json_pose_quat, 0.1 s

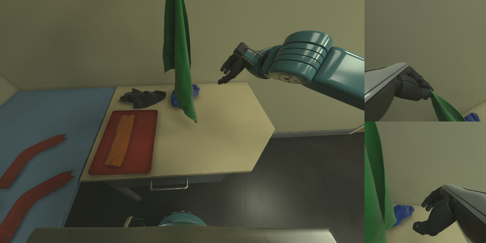R 538 -136 1109, 33 46 -83, 92 -33 19, 41, tips 16 19 125, 21 74 125, 4 75 125. L 581 26 1353, 44 -19 -87, -90 -13 -43, 0, tips 14 -46 124, 23 -51 126, 4 -44 123. Base. Head 0 52. Camera 143 0 1359, 62 0 -78, 0 -100 0
{"right": {"position": [0.538, -0.136, 1.109], "rotation": [0.087, -0.766, -0.572, -0.282], "gripper": 0.041, "thumb": [0.016, 0.019, 0.125], "index": [0.021, 0.074, 0.125], "middle": [0.004, 0.075, 0.125]}, "left": {"position": [0.581, 0.026, 1.353], "rotation": [0.081, -0.713, 0.655, -0.237], "gripper": 0.000, "thumb": [0.014, -0.046, 0.124], "index": [0.023, -0.051, 0.126], "middle": [0.004, -0.044, 0.123]}, "base": [0.000, 0.000, 0.000], "head": [0.001, 0.900]}

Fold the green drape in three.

{"right": {"position": [0.534, -0.139, 1.107], "rotation": [0.113, -0.770, -0.548, -0.306], "gripper": 0.040, "index": [0.021, 0.075, 0.125]}, "left": {"position": [0.581, 0.026, 1.355], "rotation": [0.094, -0.748, 0.614, -0.232], "thumb": [0.018, -0.071, 0.113], "index": [0.018, -0.031, 0.117], "middle": [0.005, -0.040, 0.120]}, "head": [0.001, 0.899]}
